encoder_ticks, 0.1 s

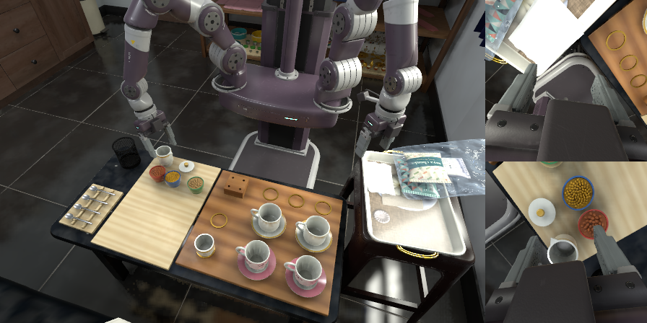R joints 39 27 18 116 -141 -30 38, 348 -332 124, 13 29 -95, 92 -38 1, 74. L joints 40 1 6 143 0 30 0, 231 332 224, 0 0 -100, 65 -76 0, 78. Torso joints 364. Base. Camera 937 179 822, -64 -23 -73, -33 94 -1
2491,2356,2252,3364,439,1707,2481,74,2505,2056,2117,3672,2051,2392,2048,78,364,0,0,2048

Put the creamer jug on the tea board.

2552,2376,2265,3356,412,1724,2435,74,2505,2057,2117,3671,2050,2393,2050,78,364,0,0,2048
